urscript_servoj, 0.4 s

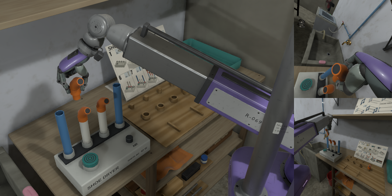R joints -79 108 222 19 -77 -32, 120 753 385, 0 -1 -100, -37 93 -1, 28, tips 15 23 122, 24 66 123, 6 66 123, -8 29 64, -17 31 56. Torso joints 706. Base. Camera -578 339 918, 78 19 -60, 23 -97 0
servoj([-1.3823, 1.8921, 0.222, 0.3349, -1.3442, -0.5530])
rq_move(178)
set_thumb([0.015, 0.023, 0.122])
set_index([0.024, 0.066, 0.123])
set_middle([0.006, 0.066, 0.123])
set_ring([-0.008, 0.029, 0.064])
set_little([-0.017, 0.031, 0.056])
set_torso([0.706])
set_base([0.000, 0.000, 0.0000])

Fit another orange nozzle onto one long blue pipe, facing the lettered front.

servoj([-1.4406, 1.8334, 0.262, 0.3128, -1.2649, -0.5187])
rq_move(218)
set_thumb([0.017, 0.046, 0.115])
set_index([0.022, 0.054, 0.120])
set_middle([0.005, 0.056, 0.119])
set_ring([-0.008, 0.028, 0.063])
set_little([-0.017, 0.031, 0.057])
set_base([0.000, 0.000, 0.0001])
